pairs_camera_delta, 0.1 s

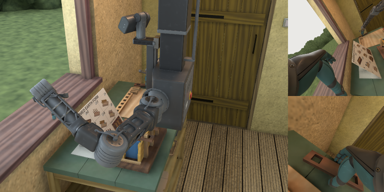R 23 -95 2536, -15 86 48, 14 -46 88, 60, tips 15 9 124, 24 84 126, 6 84 125, -10 40 66. L -406 54 1344, -7 74 67, 22 67 -71, 96, tips 15 12 123, 21 -106 124, 4 -106 125, -13 -107 122. Base. Camera 1104, 0 -89 -46

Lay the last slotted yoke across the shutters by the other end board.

R: position x=+0 y=+0 z=+0 rotation rx=+0.0 ry=+0.0 rz=-0.1 grip=-3 thumb thumb_x=+0 thumb_y=+3 thumb_z=+0 index index_x=+0 index_y=-2 index_z=+0 middle middle_x=+0 middle_y=-3 middle_z=+0 ring ring_x=+0 ring_y=+1 ring_z=-1 | base forward=+0 left=+0 turn_left=+0.0
